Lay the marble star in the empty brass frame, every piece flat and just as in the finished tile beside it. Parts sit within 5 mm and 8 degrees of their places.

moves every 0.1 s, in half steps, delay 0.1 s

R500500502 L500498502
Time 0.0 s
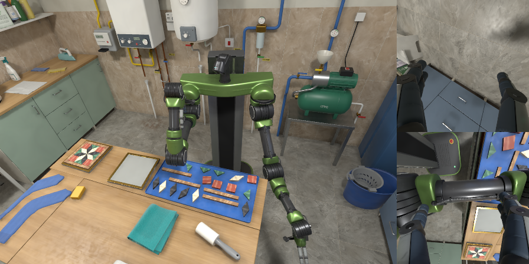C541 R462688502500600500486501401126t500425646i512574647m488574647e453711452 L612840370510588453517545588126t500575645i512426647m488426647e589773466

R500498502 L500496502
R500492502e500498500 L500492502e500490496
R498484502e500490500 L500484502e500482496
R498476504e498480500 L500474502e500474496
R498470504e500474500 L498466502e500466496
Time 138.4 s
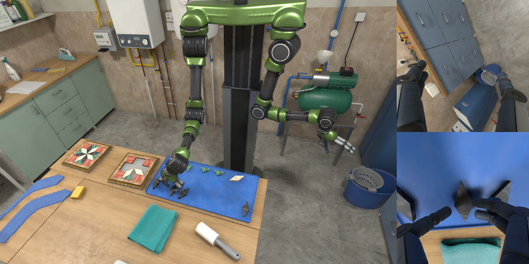C541 R443753430500600500593500464037t500473630i512526631m488527631e479689508 L672733462559571461461566564126t500575645i512426647m488426647e577696521

hold
hold
hold
hold
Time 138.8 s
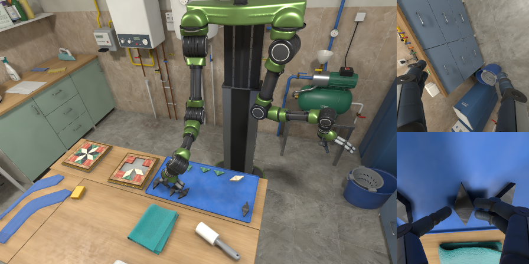C541 R443756431500600500594500466037t500473630i512526631m488527631e479689508 L672733462559571461461566564126t500575645i512426647m488426647e577696521

Rt500505500i500495500m500495500
hold
Rt500505500i500495500m500495500
Rt500505500i500495500m500495500
Rt500505500i500495500m500495500
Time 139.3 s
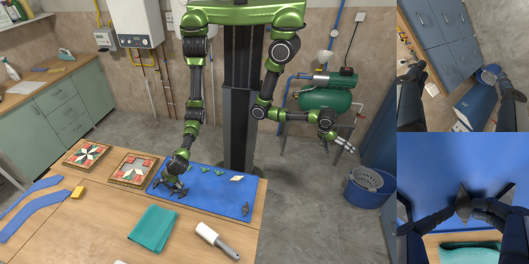C541 R443756431500600500594500466026t500478630i512521631m488521631e479689509 L672733462559571461461566564126t500575645i512426647m488426647e577696521

Rt500501500i500498500m500498500
Rt500502498i500498498m500498498
Rt500505496i500496497m500496497
Rt500508496i500494497m500494497
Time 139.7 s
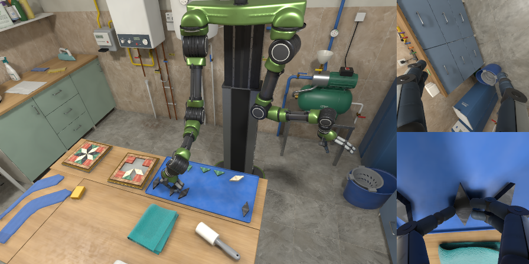C541 R443756431500600500594500466023t500480629i512520630m488520630e479689508 L672733462559571461461566564126t500575645i512426647m488426647e577696521

hold
R500496502
R500492502
R500482502
R500472502
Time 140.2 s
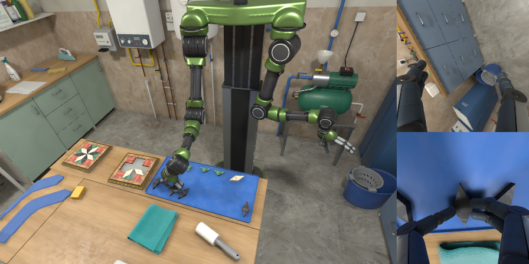C541 R443755431500600500594500466023t500480629i512520630m488520630e479689509 L672733462559571461461566564126t500575645i512426647m488426647e577696521

R494466506
R483466515500498500500
R464468530500492500500
R441468550500488500500
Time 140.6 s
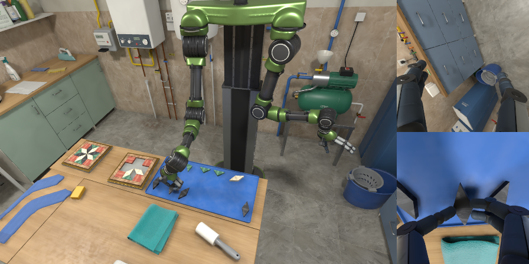C541 R442751431500600499594500466023t500480629i512520630m488520630e479690510 L672733462559571462461566564126t500575645i512426647m488426647e577696521

R416472570500484500500
R394480587500480500500
R380488598500476500500
R373494605500474502500
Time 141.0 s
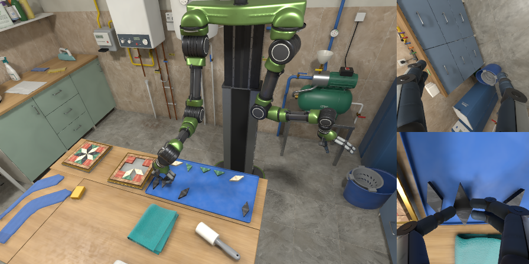C541 R431746441501600499597499474023t500480629i512520630m488520630e477693517 L672733462559571461461566564126t500575645i512426647m488426647e577696521

R371498607500474502500
R371498607500474502500
R371498607500474502500
R371500607500474502500
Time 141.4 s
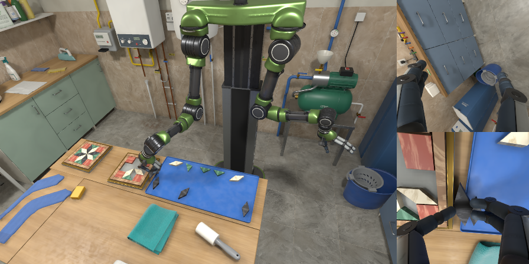C541 R407746460501600499600499490023t500480629i512520630m488520630e474695529 L672733462559571461461566564126t500575645i512426647m488426647e577696521

R377502602500476502500
R388504594500478502500
R407506576500482504500
R432508559500486504500
